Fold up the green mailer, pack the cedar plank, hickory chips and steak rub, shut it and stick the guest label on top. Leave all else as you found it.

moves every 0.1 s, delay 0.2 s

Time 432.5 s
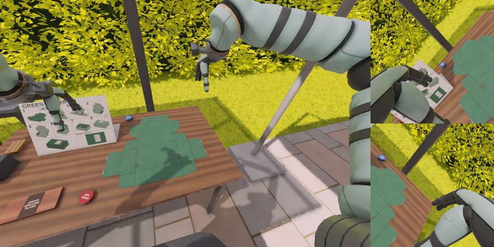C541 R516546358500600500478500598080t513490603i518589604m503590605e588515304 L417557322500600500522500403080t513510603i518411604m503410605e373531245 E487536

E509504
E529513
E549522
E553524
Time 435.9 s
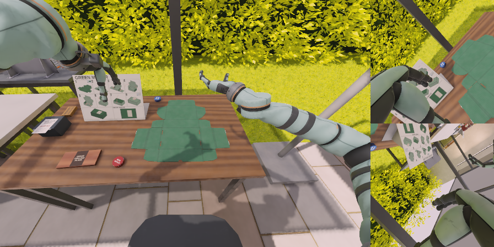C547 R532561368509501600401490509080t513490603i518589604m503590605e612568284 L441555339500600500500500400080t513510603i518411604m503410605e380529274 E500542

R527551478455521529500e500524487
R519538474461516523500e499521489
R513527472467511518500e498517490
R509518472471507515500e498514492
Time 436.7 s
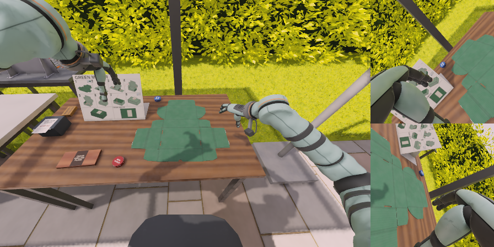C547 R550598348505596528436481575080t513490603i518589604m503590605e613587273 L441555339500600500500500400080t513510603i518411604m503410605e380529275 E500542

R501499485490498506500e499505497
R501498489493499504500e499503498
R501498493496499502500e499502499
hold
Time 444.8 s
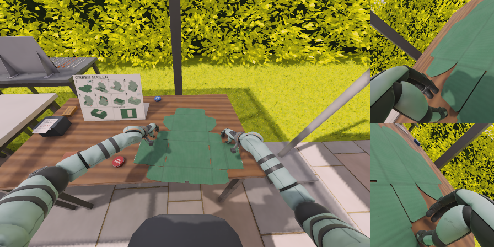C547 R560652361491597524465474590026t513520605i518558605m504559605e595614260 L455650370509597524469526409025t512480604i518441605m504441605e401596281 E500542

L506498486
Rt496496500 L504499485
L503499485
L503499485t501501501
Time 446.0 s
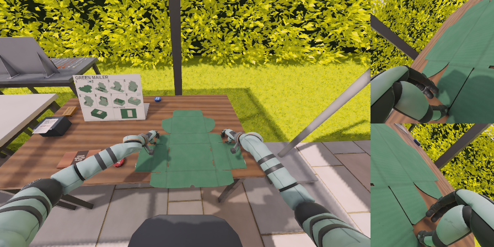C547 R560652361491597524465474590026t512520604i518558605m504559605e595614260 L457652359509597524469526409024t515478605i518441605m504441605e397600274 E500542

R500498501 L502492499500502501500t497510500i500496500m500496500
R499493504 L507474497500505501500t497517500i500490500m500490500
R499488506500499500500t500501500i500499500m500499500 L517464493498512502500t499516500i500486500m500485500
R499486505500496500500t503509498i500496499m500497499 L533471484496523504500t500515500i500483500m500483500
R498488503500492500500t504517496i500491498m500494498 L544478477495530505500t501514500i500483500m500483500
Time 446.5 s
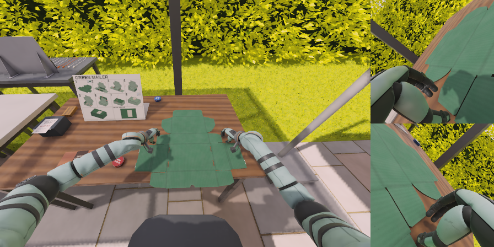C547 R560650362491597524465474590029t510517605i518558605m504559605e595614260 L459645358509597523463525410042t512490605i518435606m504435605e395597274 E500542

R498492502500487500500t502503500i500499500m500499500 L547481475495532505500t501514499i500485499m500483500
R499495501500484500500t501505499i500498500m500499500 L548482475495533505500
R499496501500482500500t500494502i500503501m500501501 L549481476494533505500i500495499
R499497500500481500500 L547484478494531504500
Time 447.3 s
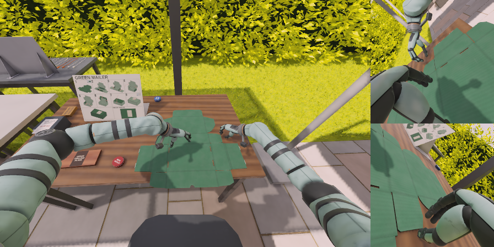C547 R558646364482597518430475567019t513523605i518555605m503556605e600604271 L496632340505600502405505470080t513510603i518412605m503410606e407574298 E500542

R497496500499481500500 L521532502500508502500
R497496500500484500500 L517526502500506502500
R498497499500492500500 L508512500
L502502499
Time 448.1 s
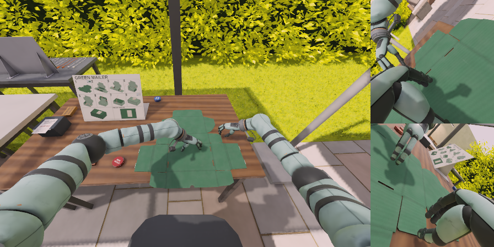C547 R557645364477597510412475540020t513523605i518555605m503556605e595599280 L508647340501600500401501487080t513510603i518412605m503410606e426583301 E500542

L498498500
L497498500500501500500
hold
hold
hold
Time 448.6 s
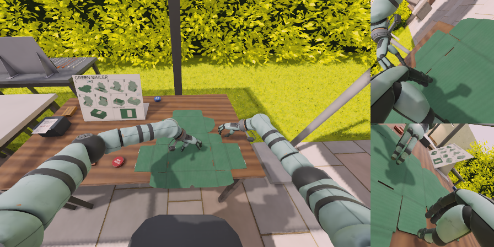C547 R557645364477597510412475541020t513523605i518555605m503556605e595599280 L508647340502600500401502487080t513510603i518412605m503410606e425583301 E500542

R498509499 L500508499
R497519499 L500517499
R497516499500500499500 L500519500
R497509499 L499517500
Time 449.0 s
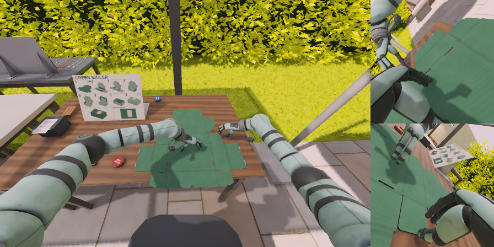C547 R556647364477597510412475541020t513523605i518555605m503556605e594599281 L508648340501600500401501488080t513510603i518412605m503410606e426584301 E500542

R493503499 L499511499
R489500500
R489500501 L498510499
R491501501
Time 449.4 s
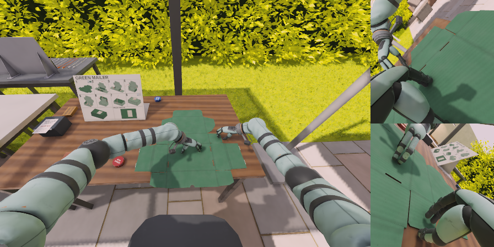C547 R555652364478597510412476541020t513523605i518555605m503556605e591601283 L509653342503600501401503488080t512511603i518412605m503411605e428588300 E500542

Rt501503499
R496502500t502505499
R497499500t502507499
R497495501t503509499
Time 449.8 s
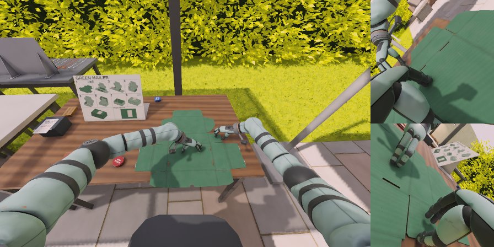C547 R552652365479597510412476541025t511518605i518555605m503556605e590601284 L508653342503600501401503487080t512511603i518412605m503411604e428588300 E500542

R496488501t504510498 Lm500498502
R494482500t504508498i500504500m500503500 Lt501498501
R491480500m500504500
R489481500499500499500t505509498 Lm499497502
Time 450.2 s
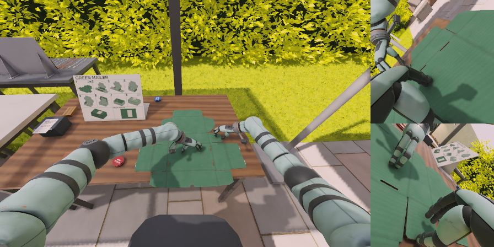C547 R551650365479597510412477541027t511516605i518555605m503556605e591601283 L508653342503600501401503488080t513512603i518412605m504411604e428588300 E500542

R487484501498500497500t506511498
R485487502497500495500t507509498i500504500m500503500
R484490502497500494500t507508498i500505500m500505500 Lt501498501m499497501
R484492502496500493500t507509498m500504500
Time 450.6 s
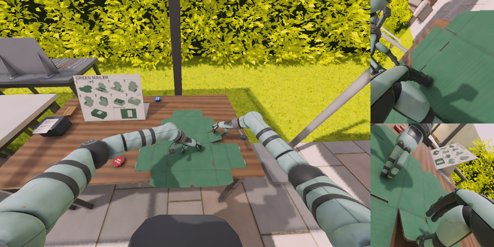C547 R548642365482598509411480541033t510514604i518559605m503560605e593598284 L508653342504600501401504488080t513511603i518412605m504411605e428588300 E500542

R483493502496500493500t508511499
R484494501497500494500t508509499i500504500m500503500
R493494501498502497500t508508499i500504500m500504500
R505495502499503500500t507508500 Lm499497500
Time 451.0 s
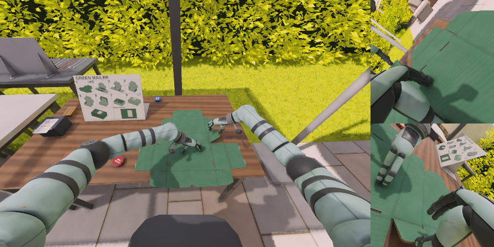C547 R543638366493600504409492541040t511511604i518564605m503564605e591594289 L508653342504600501401504488080t512510603i518412605m504411606e428589300 E500542

R517500502502503505500 Lt502499500
R527508501504502509500t499498501
R529524500505501511500t495494501
R523535500505500511500t495493501 Lm499497501
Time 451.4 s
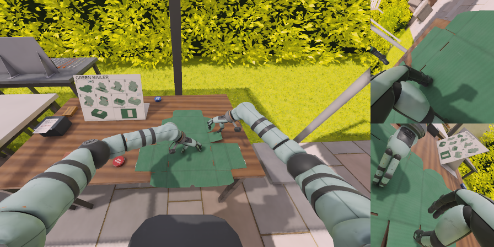C547 R545636366494600503411493544037t518518604i518568605m503568605e593593288 L509653342504600501401504488080t513510603i518412605m504410605e429588300 E500542

R504528500504500507500
R486512500502500503500
R479492500501500501500
R477477499
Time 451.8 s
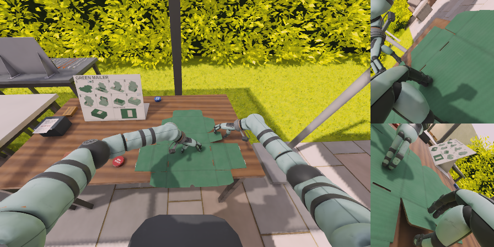C547 R552648366479597510413477543043t513512605i518568605m503568605e591600283 L508653342503600501401503488080t513511603i518412605m504410605e428588300 E500542

R474475499 Lt502498500m498497501
R470481499t500501499 Lt502497500
R466489500
R464498500 Lt504496501
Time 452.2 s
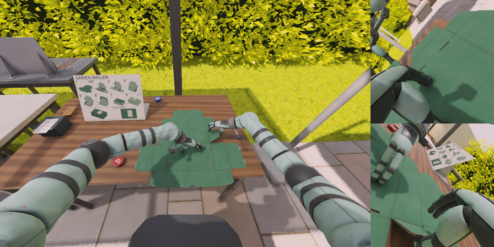C547 R542641366479597511413476543045t512510605i518568605m503568605e591600284 L508653342503600501401503488080t513511603i518412605m504410605e428588300 E500542

R466508500 Lt504495502
R470516499 Lt503493502m498498501
R478522500
R485524500t501501501 Lt503494502m498498501
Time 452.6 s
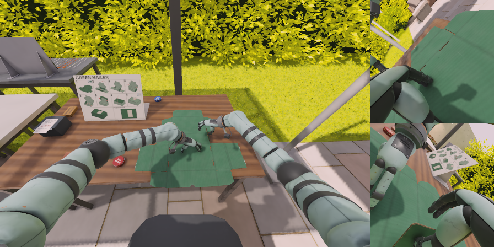C547 R527640366479597511413476543045t512510604i518568605m503568605e585600287 L509653342503600501401503488080t513511602i518412605m504410605e428588300 E500542

R492517500 Lt503495501m498499501
R498508500
R500503500 Lt502496501
Lt502496500
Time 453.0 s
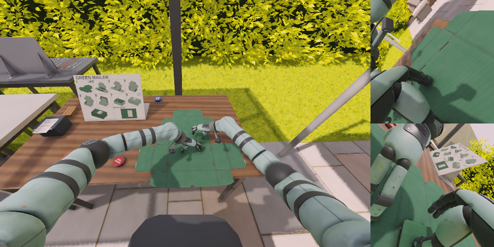C547 R520649365479597511413476543045t513510605i518568605m503568605e578603287 L509653342503600501401503488080t513510603i518412605m504409605e429588300 E500542

hold
hold
Lt503496501m499500501
Rt502502500 Lm499501501
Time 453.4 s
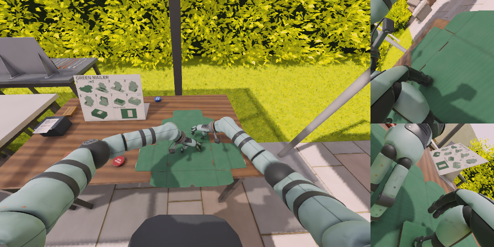C547 R519649366479597511413476543045t512510605i518568605m503568605e578603288 L508653342503600501401503488080t512510602i518412605m503409605e428588301 E500542

hold
Lt503496501
Lm499501501
hold
Rt502502500
hold
hold
hold
hold
Lm499502502
hold
Rt503502500
hold
hold
Lt503496501m499503502
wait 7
R501483500
R502464500499500500500t501504500i500497500m500497500
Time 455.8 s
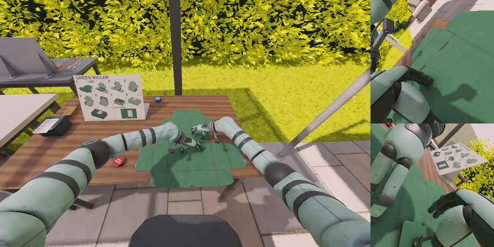C547 R519649366479597511413476543045t513510604i518568605m503568605e578603287 L508653342503600501401503488080t513511602i518412605m503410605e428588300 E500542

R508456497498500497500t499508500i500492500m500491500 Lm499503501
R516459490497500495500t498506500i500493500m500493500
R528470481498499496500t499508499m500498499
R540482473499498499500t499500500m500498500 Lm499504502
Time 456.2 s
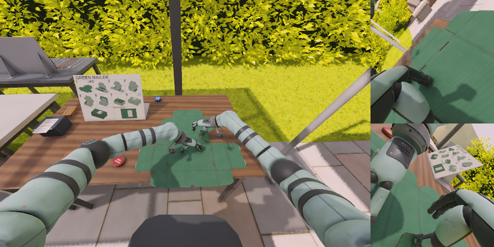C547 R521637365481598510413479544038t514514604i518565605m503565605e584599288 L509653342503600501401503488080t513511602i518412605m504410605e429588300 E500542

R545489469499497501500t500503500i500496500m500495500
R546494470499497501500t500503500i500496500m500496500
R548501474500497501500i500496500m500496500
R550506478500496502500t500505499i500496499m500498499
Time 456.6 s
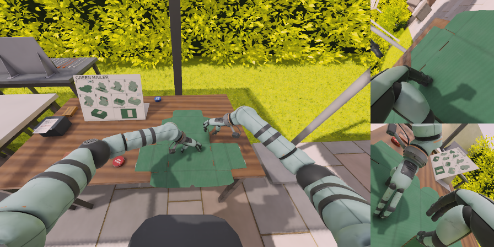C547 R536627354484598508411482542028t513519604i518560605m503560605e600596280 L508653342503600501401503488080t513511602i518412605m504410605e428588300 E500542

R551510480500496502500t501516496i500490497m500494498
R552513481500496502500t500499500i500499500m500499500 Lm498504502
R549516482500496502500t500506499i500496500m500497500
R544520484500496502500t499493502i500505502m500502501
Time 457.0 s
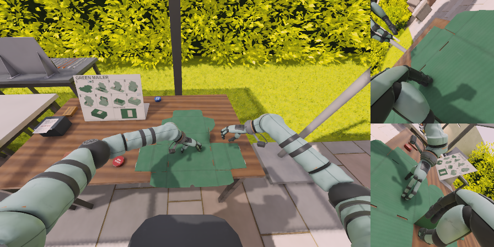C547 R557629343482598508409480537015t513526603i518553604m503555604e613595267 L508653342503600501401503488080t513511602i518412605m504410605e428588300 E500542

R534532490500497501500
R522541496500498501500
R511539499
R503530500500499500500
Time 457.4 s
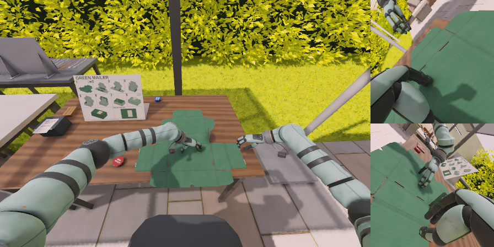C547 R575639337478597508408476532016t513525604i518554605m503554605e616597258 L508653342503600501401503488080t513511602i518412605m503410605e428588300 E500542

R495516500
R490504500 Lm499504503
R489500500
R491500500t501500500
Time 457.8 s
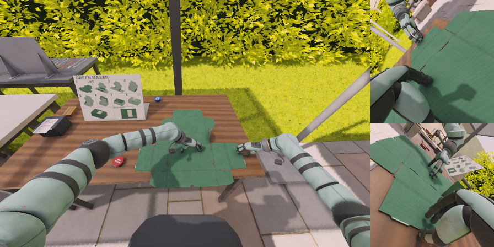C547 R577652336476597508408475531019t512523604i518555606m503555605e612602258 L508653342503600501401503488080t513511602i518412605m503410605e428588300 E500542

R494501500 L499511499499499502500t502496500m499504502
Rt503504500
R497499501t504506500
R497495501t505507500
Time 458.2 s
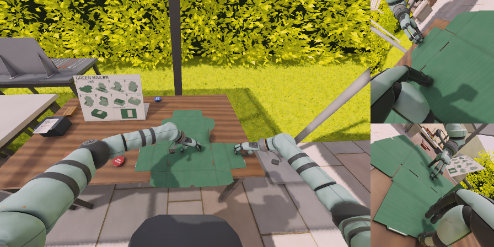C547 R574652336477597508408476531024t510519605i518555606m503555605e612602258 L508653342504600501401504488080t513511602i518412605m503411606e428588300 E500542

R496488501t505508499 Lt502496501
R494482500t506507499i500503500m500503501 Lm499503501
R491481500t506507499i500504500m500505501
R489482500500500499500t507508498m500504500 Lt501495501m499502501
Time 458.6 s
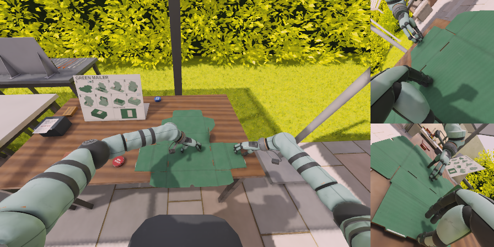C547 R574650336477597508408476531025t510517605i518555606m503555605e612601258 L508653342504600501401504488080t513510602i518412605m504411606e428588300 E500542

R486484500499500497500
R484486501497501495500t508511498i500501500
R484489501497501493500t509508498i500506500m500505500 Lm499501502
R483491501497500493500
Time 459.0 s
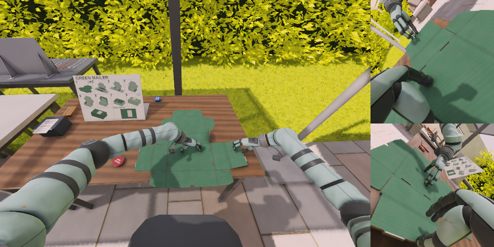C547 R570642336480598508407479530033t509513605i518559606m503560605e614598258 L508653342503600501401503488080t513510602i518412605m504411605e428588300 E500542

R482492501497500494500t510510498m500504500
R484492502497501493500t502502500i500502500m500503500
R485493502497501493500t496491501i500505500m500506500
R485495501497500493500t495489501i500505500
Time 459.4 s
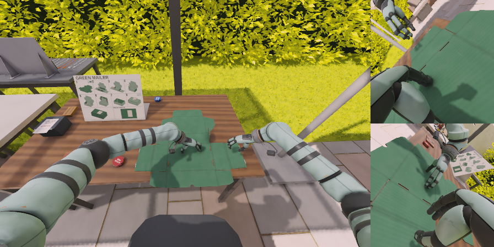C547 R564639337491600503406491531032t517519603i518565606m503564605e615595263 L508653342503600501401503488080t513510602i518412605m504410605e428588300 E500542

R485497501497500493500 Lt501497500m498502501
R484498502498500492500t498497500i500501500m500501500
R484499502498500492500t499494500i500505500m500505500
R484500501497500493500t499493500i500506500m500506500
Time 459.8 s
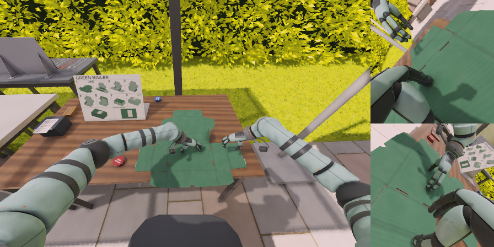C547 R558637337502600499405503532046t514510604i518569606m503570605e614592269 L508653342503600501401503488080t513509602i518412605m504410605e428588300 E500542

R483501501497500493500
R484502502498500493500e487502515
R487502502498500493500
R491502501498500495500t500504500i500498500m500497500 Lt501496501
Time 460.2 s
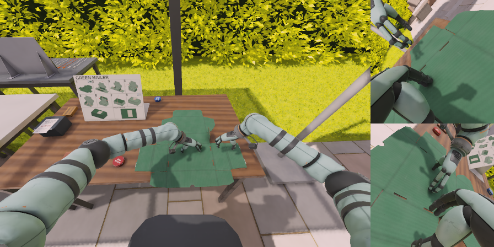C547 R551637337514599495406515532058t513504604i518575606m503575605e610591276 L509653342503600501401503488080t513510602i518412605m503410605e428588300 E500542

R503499500500500502500t500506500i500496500m500495500
R517495499503500508500t500506500m500495500
R525492499504500510500t500505500i500496500m500495500 Lt500495501m499503502
R526490499503500510500i500496500m500496500
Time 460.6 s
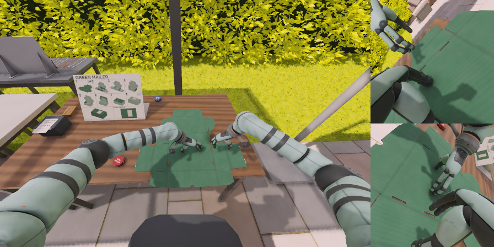C547 R549637337519598493407520532054t513506604i518573606m503573605e607591278 L509653342503600501401503488080t513510602i518412605m503410605e428588300 E500542

R523483500502499508500t501500500i500499500m500499500
R519478500501500506500t500507500i500496500m500498500
R511485500501500503500t500501500i500498500m500499500
Rt500506500i500496500m500497500 Lt501496501
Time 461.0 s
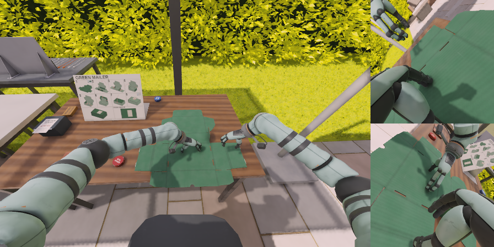C547 R558632337505600499405505532046t513510604i518569606m503568605e615589270 L508653342503600501401503488080t513509602i518412605m503410605e428588300 E500542

Rt500498500i500500499m500499500
hold
Ri500501500m500501500
hold
R500500502
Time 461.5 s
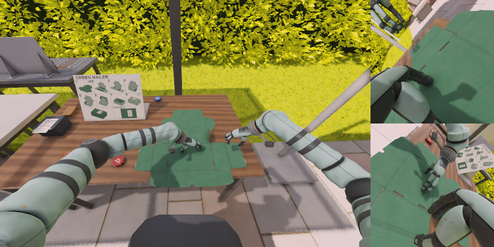C547 R561628337503600500405502532041t513512604i518567605m503566605e617587269 L509653342503600501401503487080t513510602i518412605m504410605e428588300 E500542

R500501503
hold
Lt501496500m498502502
R500499500 Lt501497500
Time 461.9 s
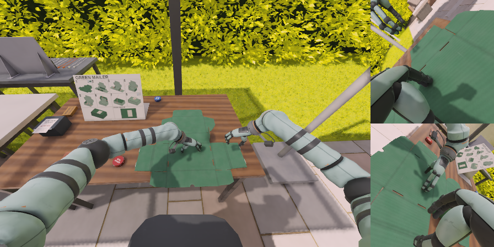C547 R561629337503600500405503532043t513512604i518567605m503567605e616588269 L508653342503600501401503487080t513510602i518412605m504410605e428588300 E500542

hold
hold
Lm498503502
hold
Lt501496501
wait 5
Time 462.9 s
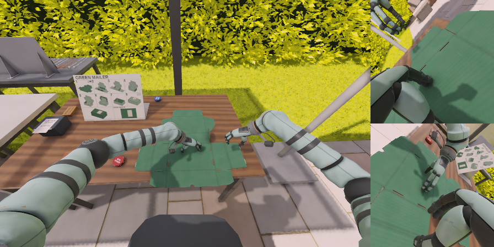C547 R561629337503600500405503532043t513512604i518567605m503567605e617588269 L508653342503600501401503488080t513510602i518412605m503410605e428588300 E500542

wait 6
Lt501497500
hold
Lm499503501
hold
hold
Lt502496501
hold
Lt502495501
hold
hold
Lm498503502
Lt501495501
hold
hold
hold
hold
Lt502495501
hold
Lm499503502
Lm499503503
hold
hold
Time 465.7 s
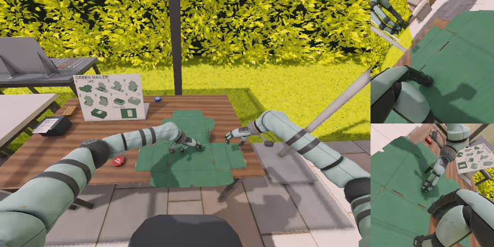C547 R561629337503600500405503532043t513512604i518567605m503567605e617588269 L508653342503600501401503488080t513509602i518412605m503410605e428588300 E500542

hold
Lm498504502
hold
Lm498504501
hold
Lt502496501
hold
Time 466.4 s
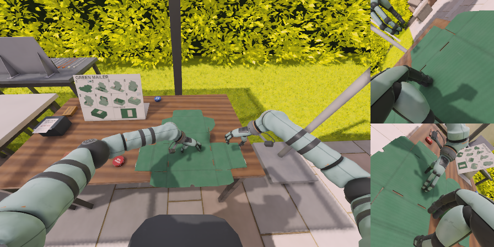C547 R561629337503600500405503532043t513512604i518567605m503567605e617588269 L508653342503600501401503488080t513509602i518412605m504410606e428588300 E500542

hold
hold
hold
Lt502496500
hold
hold
hold
hold
hold
Lt502496501
hold
hold
Lt502495501
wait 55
Lm498505501
hold
Lm498505502
hold
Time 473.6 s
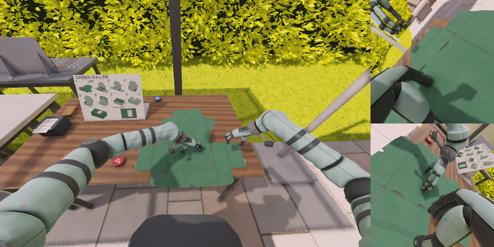C547 R561629337503600500405503532043t513512604i518567605m503567605e617588269 L508653342503600501401503488080t513509602i518412605m503410605e428588300 E500542

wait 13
Lm498505503
hold
hold
hold
hold
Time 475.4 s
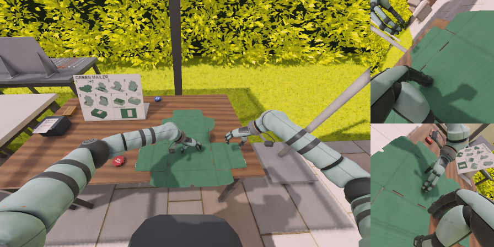C547 R561629337503600500405503532043t513512604i518567605m503567605e617588269 L509653342503600501401504488080t513509602i518412605m503410606e428588300 E500542

hold
hold
Lm498505501
hold
Lt503496501
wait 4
Lm498504502
hold
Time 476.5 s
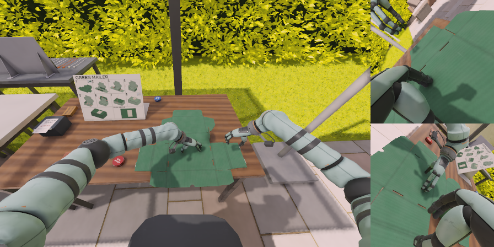C547 R561629337503600500405503532043t513512604i518567605m503567605e617588269 L509653342503600501401503488080t513510602i518412605m503410605e428588300 E500542

hold
hold
hold
hold
Lt502496500
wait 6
Lt503496501
Lt503495501m499504502
hold
Lt502495502
hold
hold
hold
Lm498503502
hold
hold
Lt502495500m498503502
Lt502496500
Lm498503502
hold
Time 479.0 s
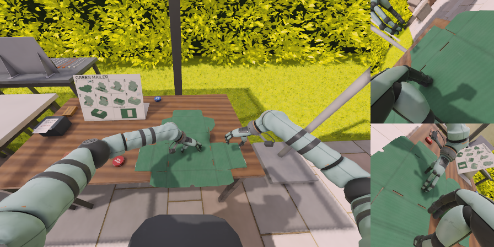C547 R561629337503600500405503532043t513511604i518567605m503567605e617588269 L509653342503600501401503488080t513510602i518412605m503411605e428588300 E500542

hold
hold
hold
Lt503497501
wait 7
Lm498502501
Lt502497500
hold
hold
hold
hold
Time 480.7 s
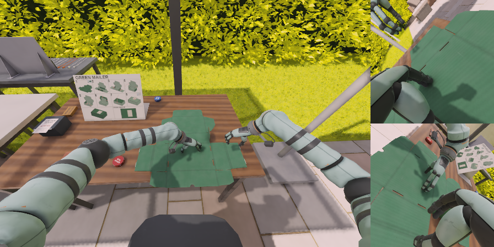C547 R561629337503600500405503532043t513512604i518567605m503567605e617588269 L509653342503600501401503488080t514510602i518412605m503410605e428588300 E500542

Lt503497501
hold
hold
Lt503496501
hold
hold
hold
Lt503497500m498502502
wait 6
Lt503496501
hold
hold
hold
hold
hold
Lm498503502
hold
R505501501500500502500t500504500i500496500m500496500
R519506500502500509500t500510500i500490500m500490500
R531512499505501514500t500503500i500499500m500499500
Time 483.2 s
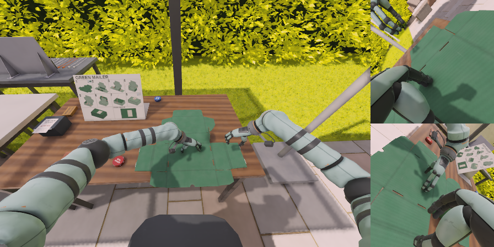C547 R561629337503600500405503532043t513511604i518567605m503567605e617588269 L508653342503600501401503488080t514509602i518412605m503410605e428588300 E500542

R534518498505501515500t501511498i500494499m500497499
R530524499504501513500t500502500i500496500m500496500
R521535500503500508500t500503500m500495500
R513541501502499503500t499501500i500497500m500496500
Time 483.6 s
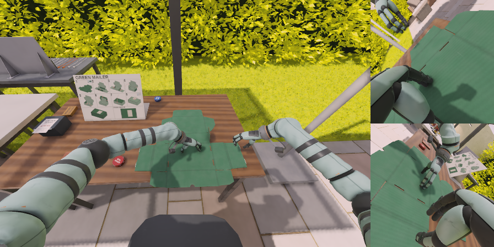C547 R571634337485599505407484532031t513518604i518562605m503562605e618592260 L508653342503600501401503488080t514509602i518412605m503410605e428588300 E500542

R506535501t500508499i500495499m500498499 Lt503497500
R501524501500500500500t500499500i500499500m500499500 Lm498503501
R497512500t500501500i500499500m500499500
R495503500t501509497i500493498m500496499
